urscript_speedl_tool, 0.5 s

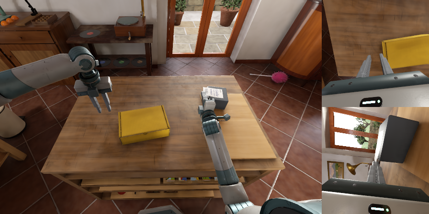R 250 596 621, 7 11 99, -1 99 -11, 0. L -266 525 445, 0 100 0, 98 0 20, 33. Base. Head -9 49. Camera 688, 0 75 66, 100 0 0

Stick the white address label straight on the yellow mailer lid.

speedl(in_tool([-0.036, -0.102, -0.010, 0.00, -0.02, 0.00]), a=5) # right
rq_move(255) # right
speedl(in_tool([0.000, 0.000, 0.000, 0.00, 0.00, 0.00]), a=5) # left
rq_move(189) # left
set_base([0.000, 0.000, 0.000])
set_head([0.00, 0.00])
